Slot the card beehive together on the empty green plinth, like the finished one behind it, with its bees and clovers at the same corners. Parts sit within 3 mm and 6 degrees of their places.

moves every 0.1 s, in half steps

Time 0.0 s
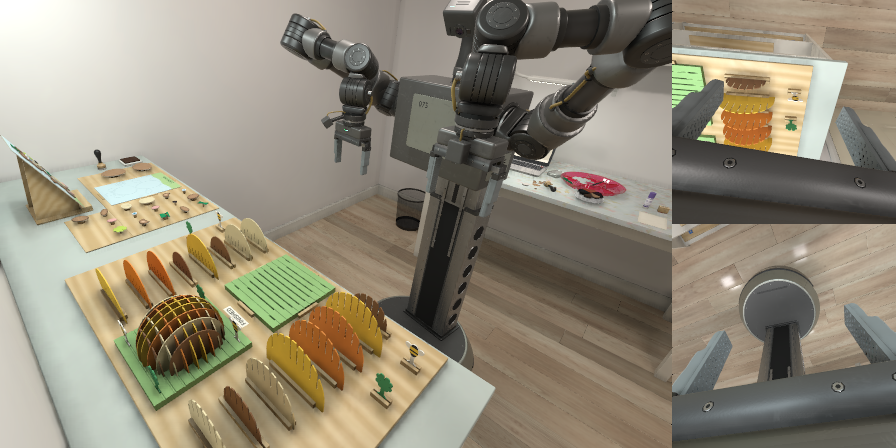C529 R519590503500600500439500579110e479506546 L563567400500600500561500421110e625489402

hold
R500496500 L500496500
R500486500e500488500 L500486500e500488500
R500472500e500472500 L500472500e500472500
R500460500e500458500 L501458501e500458500
R501450501e501450501 L501450501e501452501
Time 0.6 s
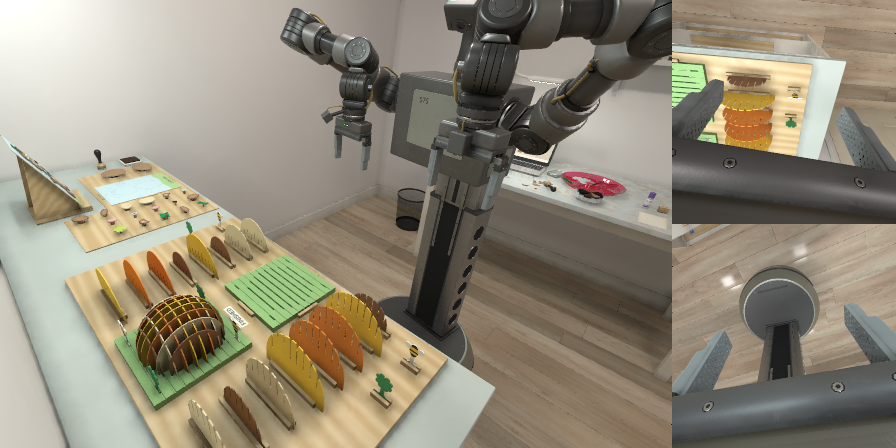C529 R519587503500600500439500579110e479501547 L563563399500600500561500421110e625485402

R501442501e503446503 L501442501e501448504
R500444500e501448501 L500446500e500450503
R500450500e500452500 L500450500e500452500
R500456500e499454499 L500456500e499454499
R500452500e500452500 L500452500e500452500
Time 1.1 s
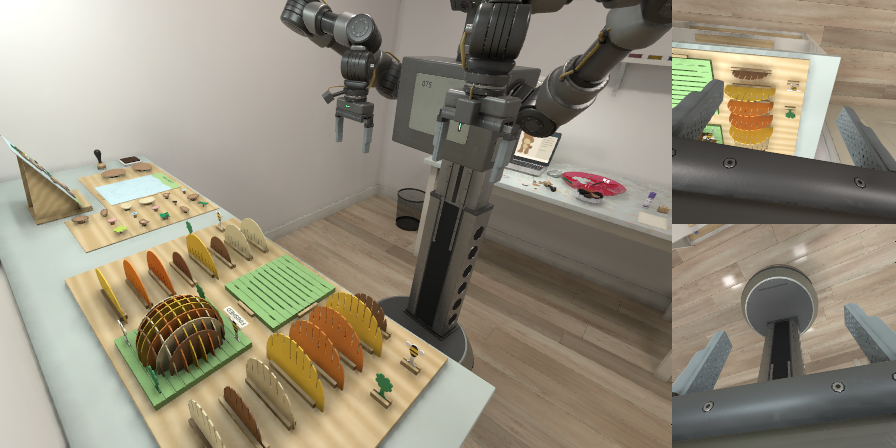C529 R519573503500600500439500579110e479489547 L563549400500600500561500421110e625473402

R500450500e500452500 L500452500e500452500
R501452501e500452500 L500452500e500452500
R501456501e499454499 L501454501e500454500
R500454500e500454500 L500454500e500454500
R500454500e500454500 L500454500e500454500
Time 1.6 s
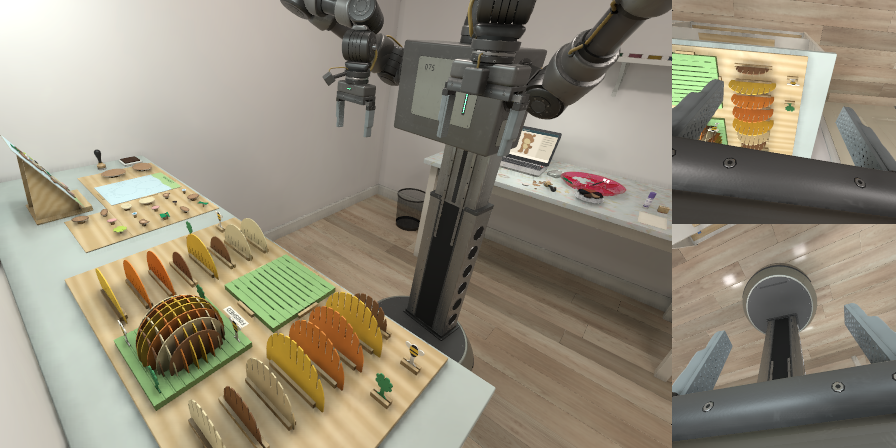C529 R519561503500600500439500579110e479478547 L563538400500600500561500421110e625461403

R500454500e500454500 L500454500e500454500
R500456500e500456500 L500454500e500454500
R500460500e499458499 L500460500e500458497
R500470500e496466496 L500470500e497464494
R500484500 Le499478496
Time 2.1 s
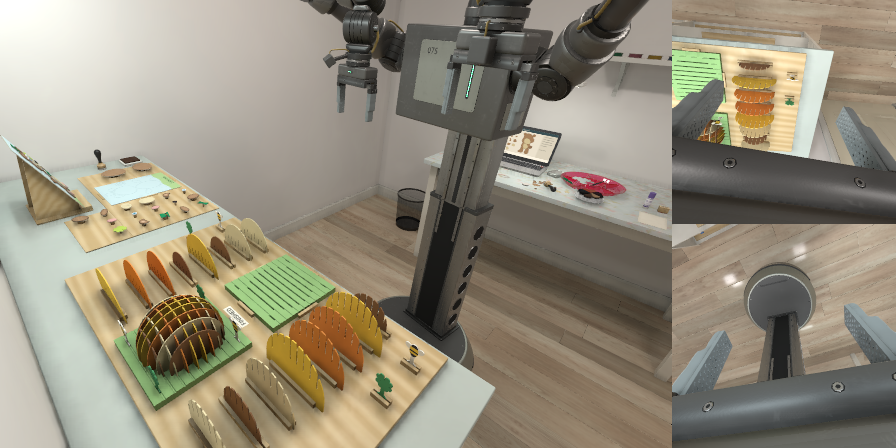C529 R519551503500600500439500579110e479467547 L563528400500600500561500421110e625451402

R500496500 L500496500
L500500500
hold
hold
hold
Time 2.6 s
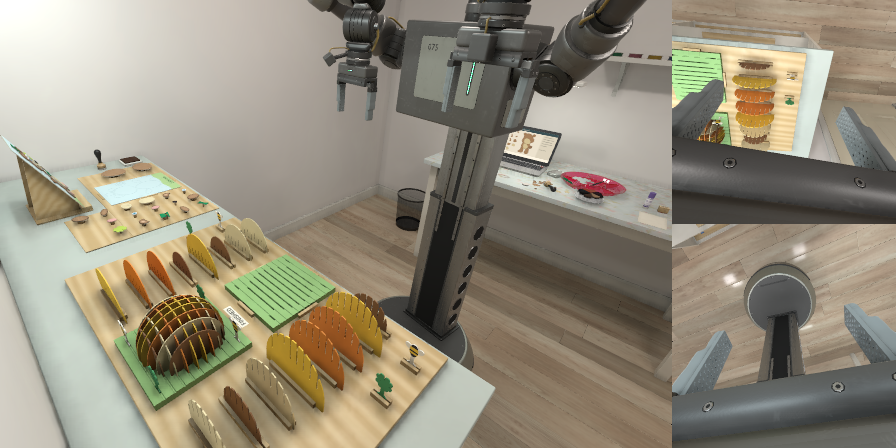C529 R519551503500600500439500579110e479467546 L563527399500600500561500421110e625449402

B502500498
B509500489
B521500473
B533499457
R486504499 L483504496 B544498443
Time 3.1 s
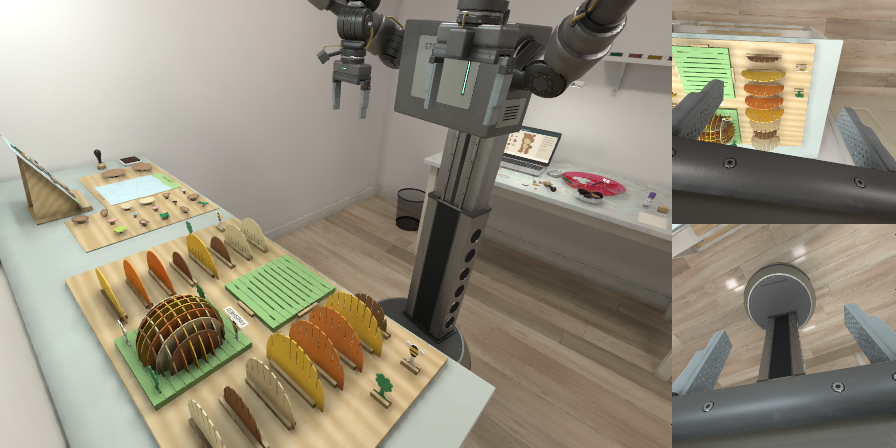C529 R513550505499600500445500583110e473466551 L550526399499600500555500417110e610449397

L480504499 B552497434
B558496429
L494498505 B560496426
B558496428
B554497433
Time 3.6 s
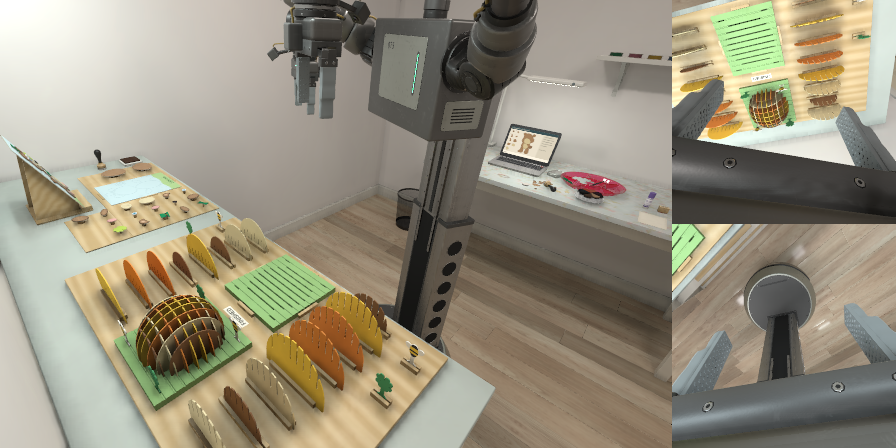C529 R480551516500600500468500595110e457467571 L488527404500600500532500405110e549449387

B549497439
L506498500 B539498451
B528499465
B516499482
R511494498 L516496497
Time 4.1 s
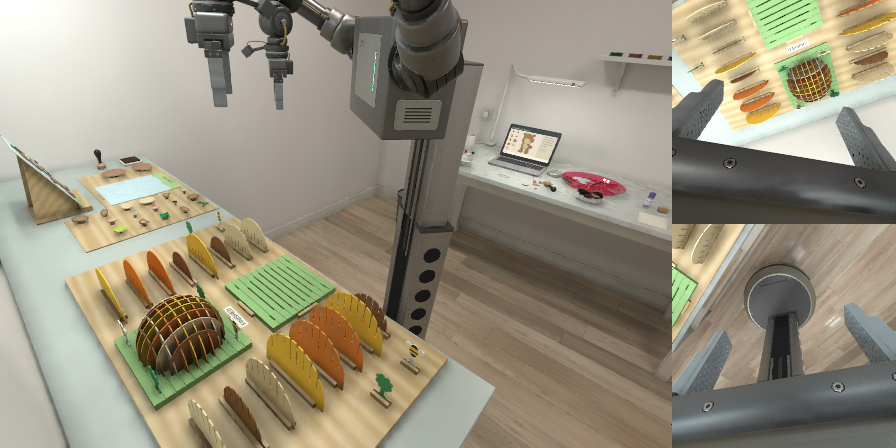C529 R462552527501600500483500599110e449467585 L453528416501600500517500401110e511449389

R514494495
L514496495
hold
hold
hold
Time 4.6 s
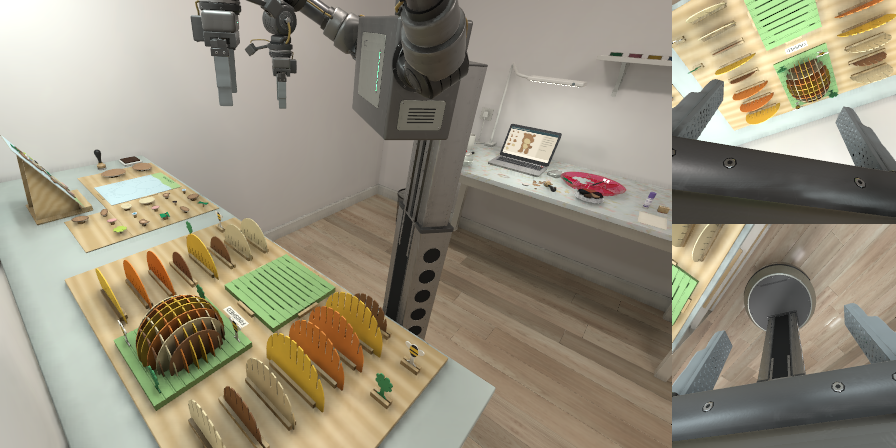C529 R465551526500600500483500599110e449466584 L456527415500600500517500401110e512449388

hold
R503498500
hold
hold
hold
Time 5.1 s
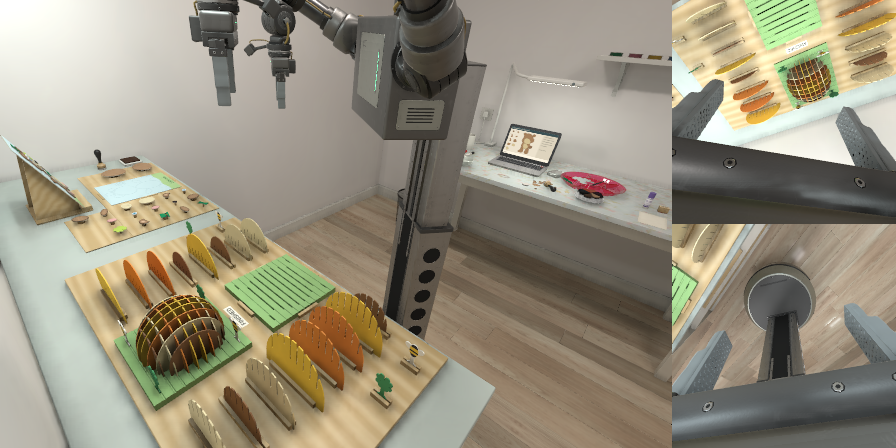C529 R465551527500600500483500599110e449466584 L455527415500600500517500401110e511449388

L497510494500502500460
L502522485500506500460
L510542467500514500460
L517558450500520500460
L518576436500524500460
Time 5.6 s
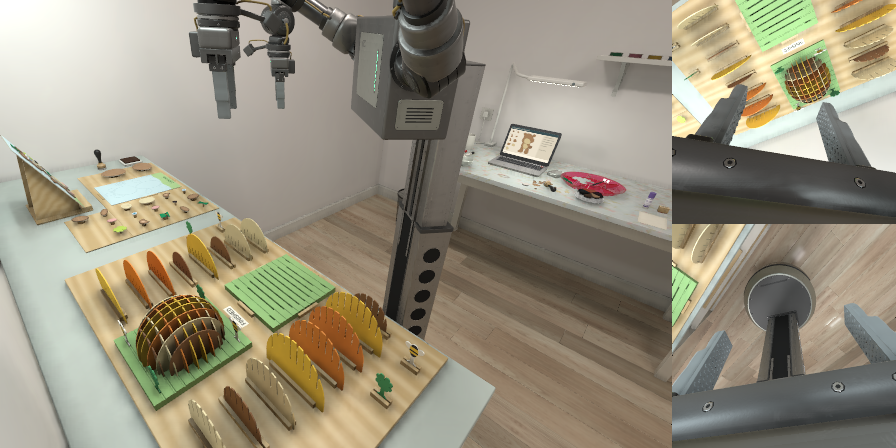C529 R464551527500600500483500599110e449466584 L456532411500600500511500401069e512454383

L518584430500526500461e516548451
L518588427500526500500
L520588429500528500500e517568444
L520586429500528500500
L520586429500528500500
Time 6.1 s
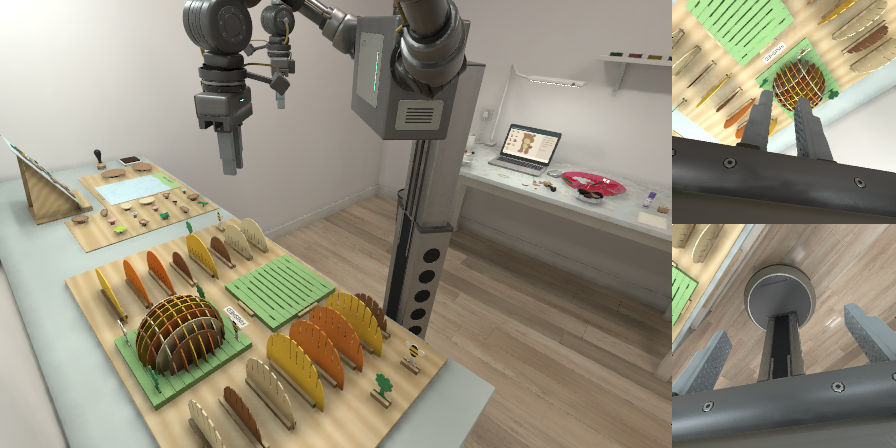C529 R464551527500600500483500599110e449466584 L461555392500600500487500401022e516468370

L520588426499528501500e520572456
L520588429499528501500e521576457
L520588429499528501500e525580459
L520586429500526500500e522572467
L520586429500526500500e524572470
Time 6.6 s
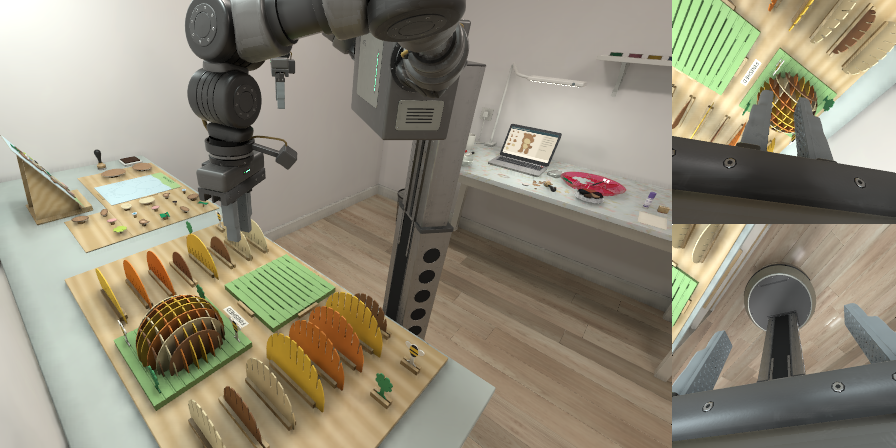C529 R464551526500600500483500599110e449466584 L466576375500600500464500407022e521486361

L518586427499528501500e523572474
L518588427499528501500e521570479
L518588427499528501500e519568483
L520588429500528500500e513564488
L520586429500528500500e510560491
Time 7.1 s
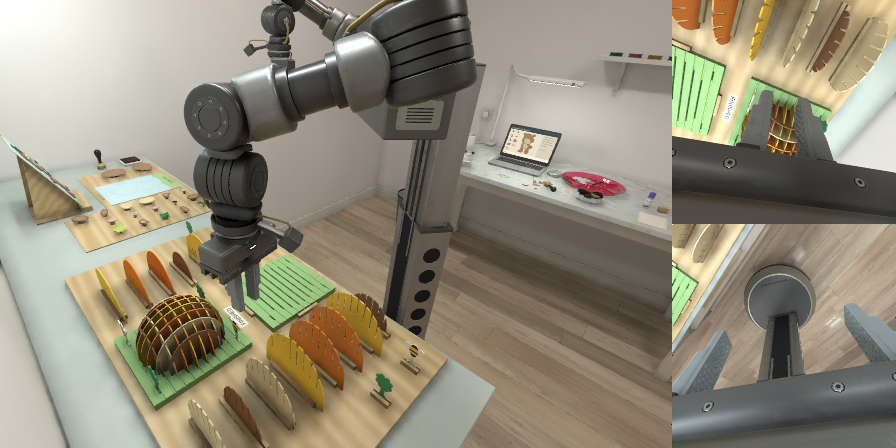C529 R464551526500600500483500599110e449466584 L470598357500600500443500418022e525503356

L518580433499526501500e507554493
L515570441499522501500e500546497
L511552458499518501500e497530500
L506532473499512501500
L503514489
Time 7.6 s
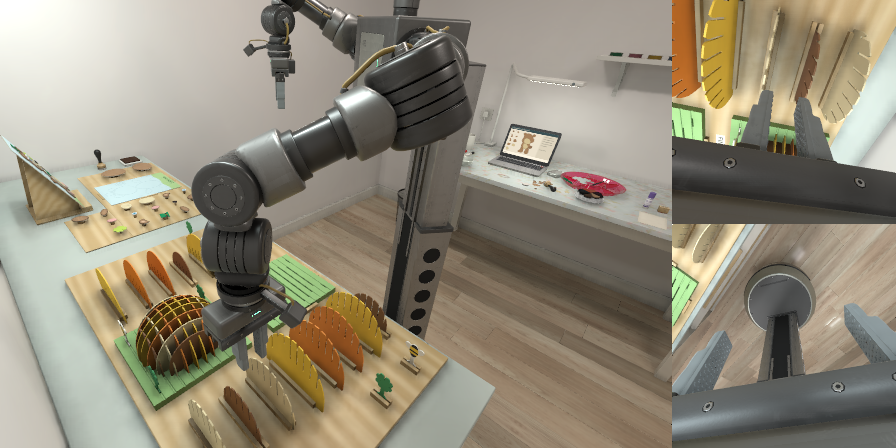C529 R464551526500600500483500599110e449466584 L474613344500600500430500428022e525512356

L500504497
L500500500500500500500
hold
hold
L496508496
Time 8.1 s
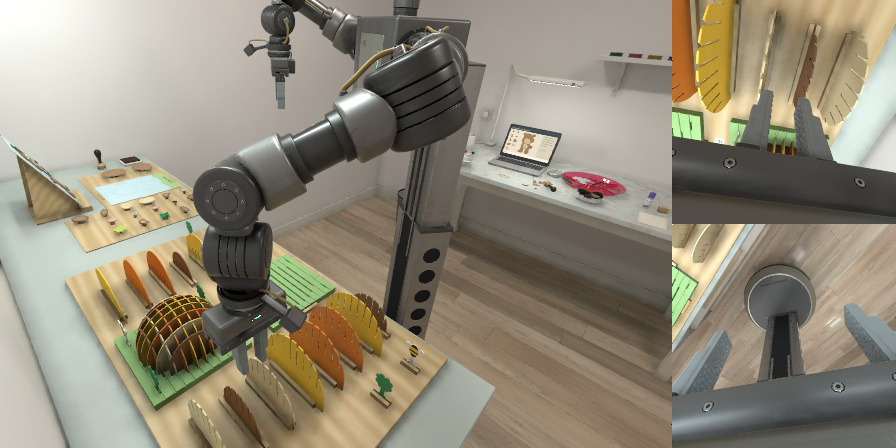C529 R464551527500600500483500599110e449466584 L474614344500600500430500429022e525513356

L488518489
L480532480
L476546473
L479562476
L487570485
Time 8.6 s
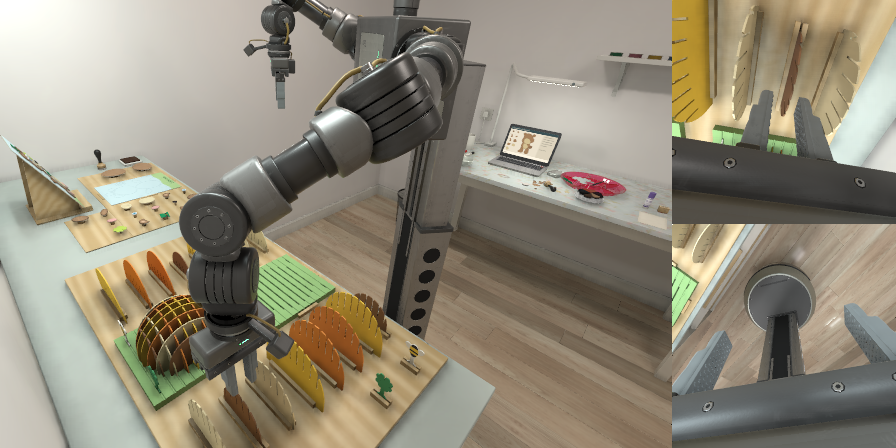C529 R464551527500600500483500599110e449466584 L469623339500600500430500429022e517518359

L495560494
L500540497
L500518500
hold
hold
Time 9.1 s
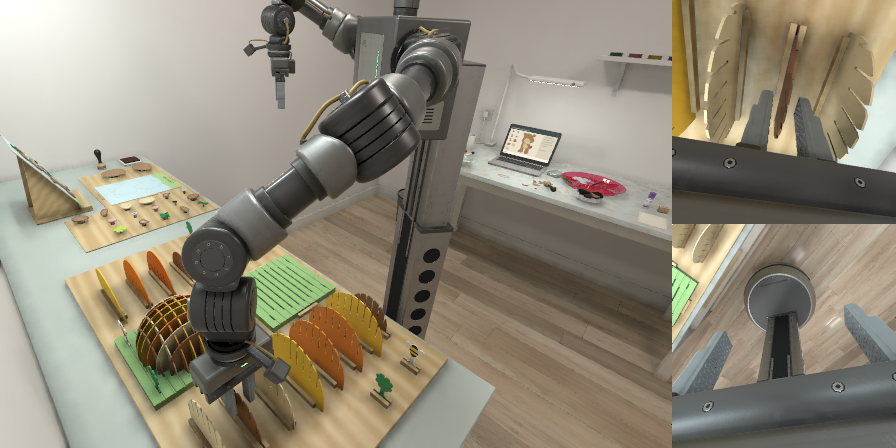C529 R464551526500600500483500599110e449466584 L469632338500600500430500429022e513525361

L500498500500500500478
hold
hold
hold
hold
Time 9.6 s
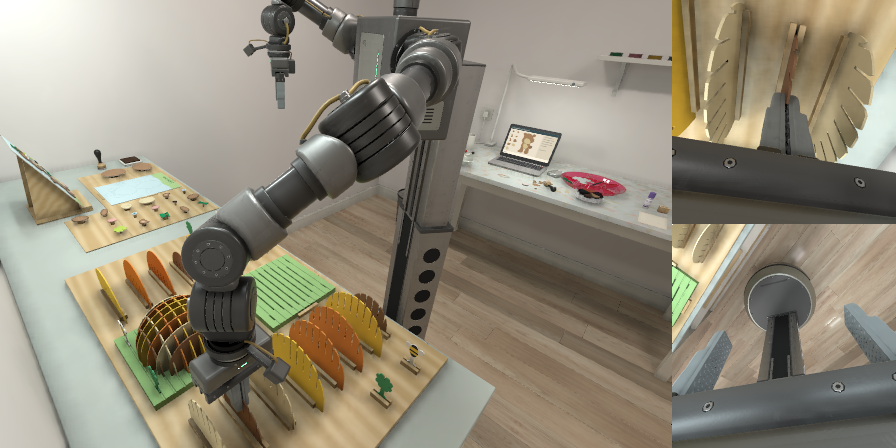C529 R464551526500600500483500599110e449466584 L469632338500600500430500429001e513525361

hold
L500486500
L500470500
L500440503
L501418507
L499400523
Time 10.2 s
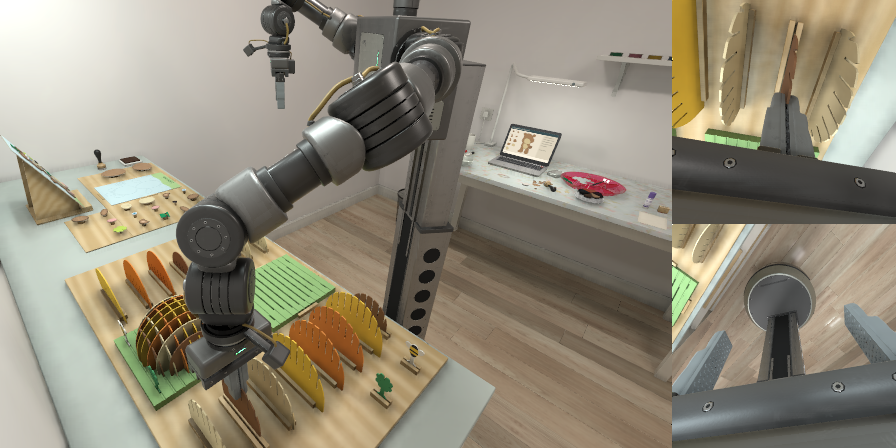C529 R464551526500600500483500599110e449466584 L469624338500600500430500429001e517519359

L498398540
L493412568
L492434590
L492460609e503476500
L492480617
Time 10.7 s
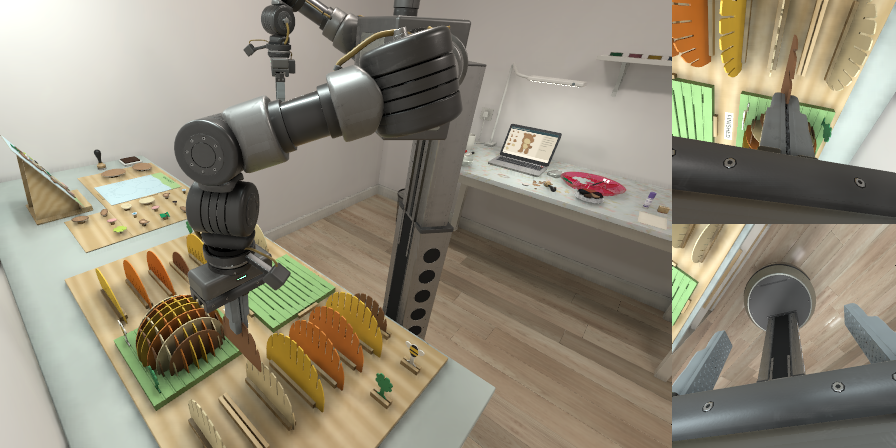C529 R464551527500600500483500599110e449466584 L467603355500600499430499429001e523509357

L492500620
L492510620
L492516620
L492520620e446508524
L492526617e439510528
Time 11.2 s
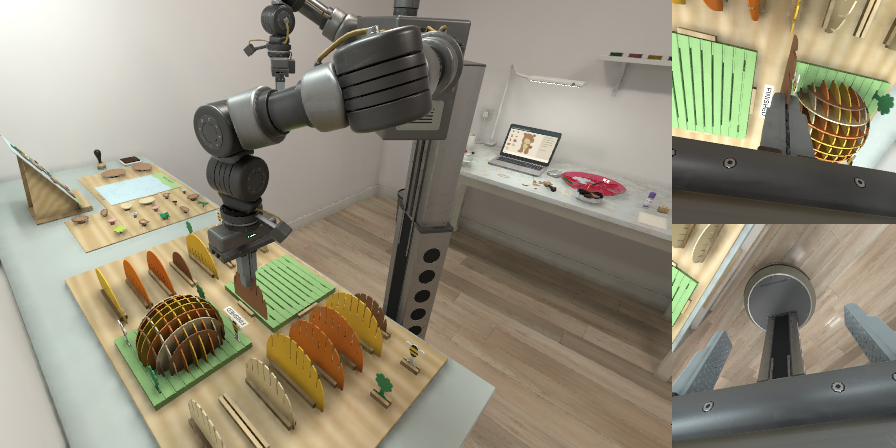C529 R464551526500600500483500599110e449466584 L465605384500600499430499429001e514510360

L492534614e431516534
L491544610e431536540
L493558600
L497572581
L497576556
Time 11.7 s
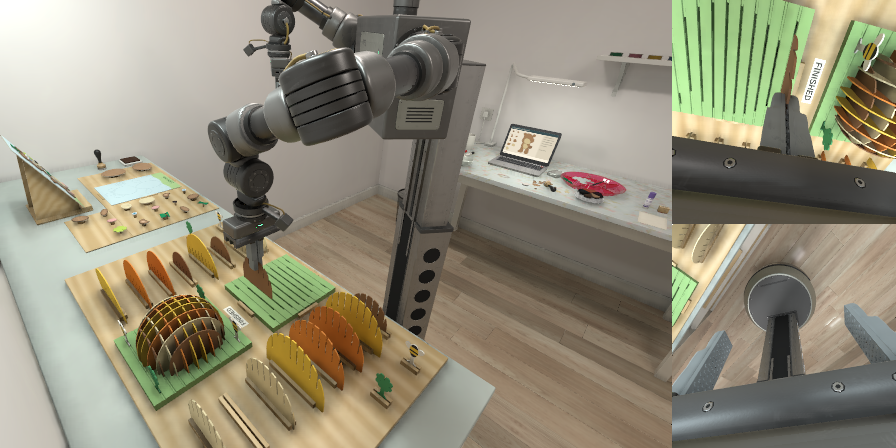C529 R464551527500600500483500599110e449466584 L464617409500600500430500429001e498518369

L498564531
L499544511
L501522501
hold
hold
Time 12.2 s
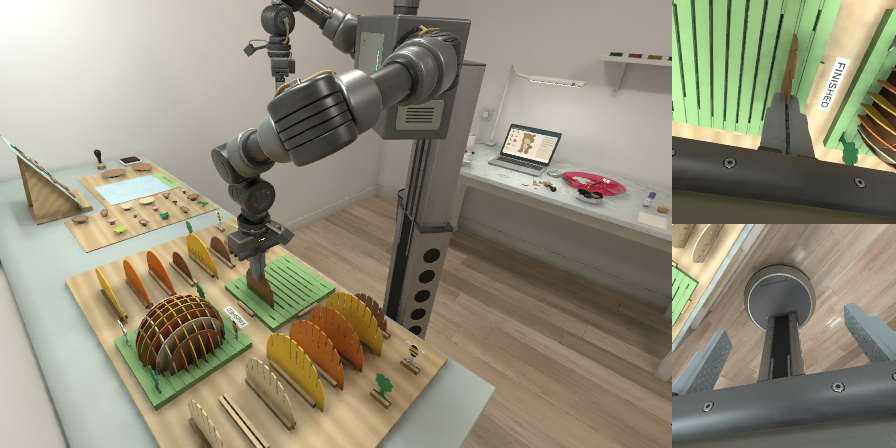C529 R464551526500600500483500599110e449466584 L463627413500600500430500429001e495525373

hold
L500500500
hold
L500504500
L500508500
L500512500
L500512500
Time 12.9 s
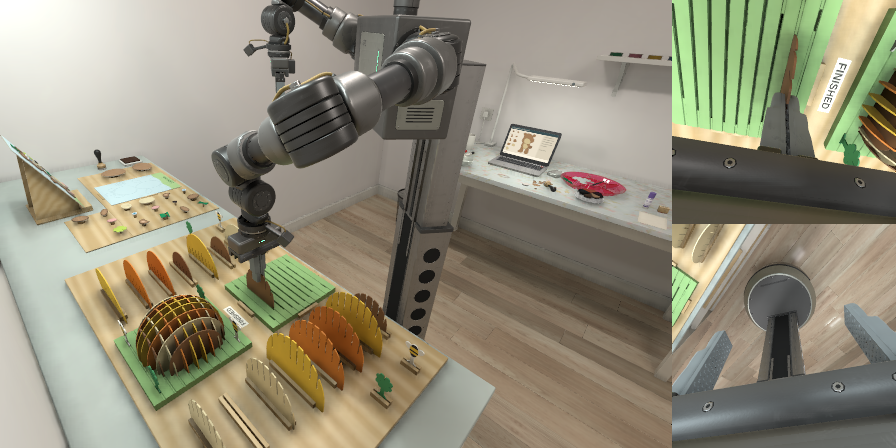C529 R464551527500600500483500599110e449466584 L463628413500600500430500429001e495526373

L500512500
L500514500
L500514500
L500514500
hold
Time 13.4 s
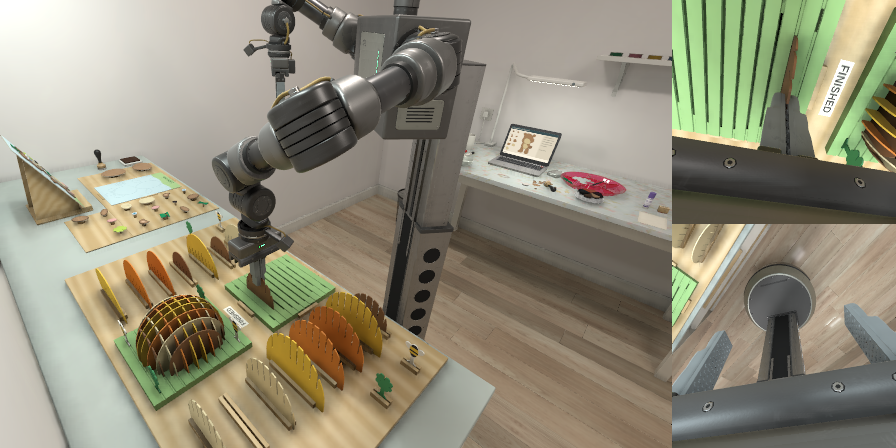C529 R464551527500600500483500599110e449466584 L463631413500600500430500429001e495528374

hold
L500500500
hold
hold
hold
L500500500500500500510
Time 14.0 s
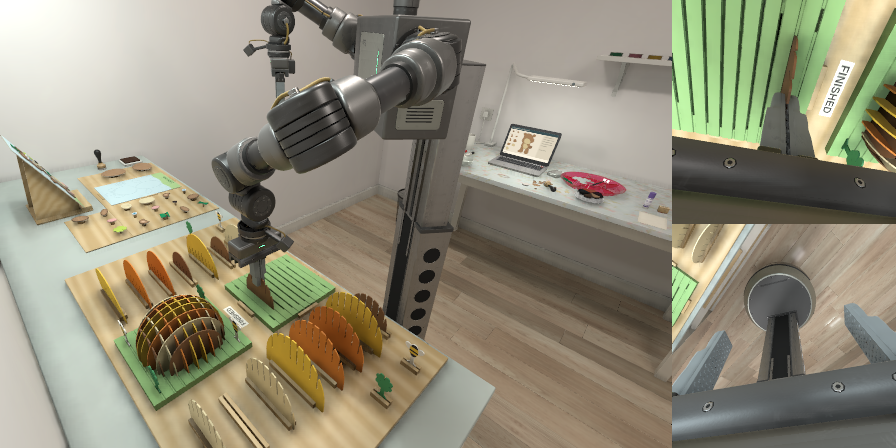C529 R464551527500600500483500599110e449466584 L463631413500600500430500429001e495528374

L500500500500500500508
hold
hold
hold
L500492500
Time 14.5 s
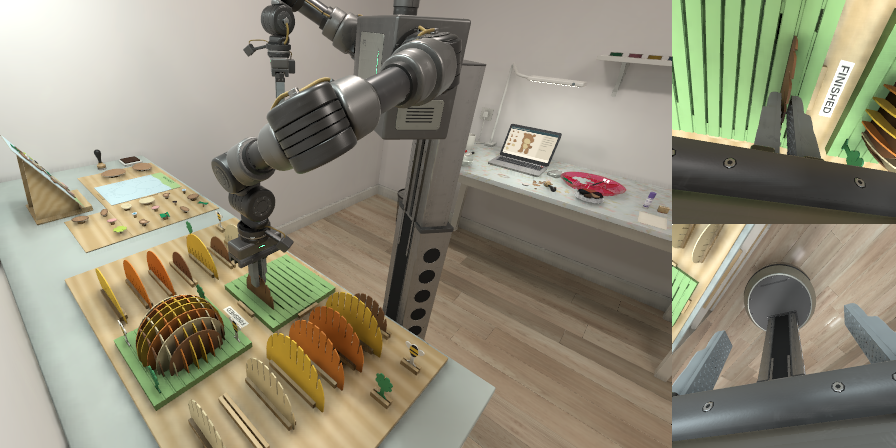C529 R464551527500600500483500599110e449466584 L463631413500600500430500429008e495528374

L501482501
L501458501
L500436500
L499426490
L500432476500500500514
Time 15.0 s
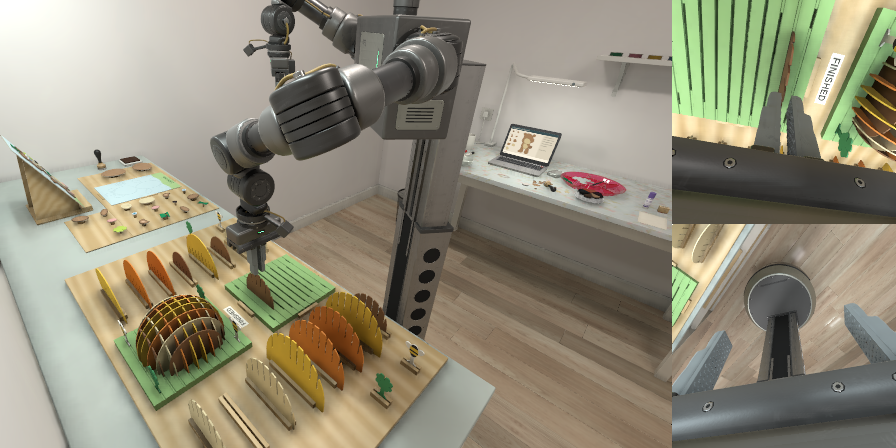C529 R464551527500600500483500599110e449466584 L463620413500600500430500429008e497521371

L502450448
L502470421e547472466
L500488398e550478466
L501498390
L502500385
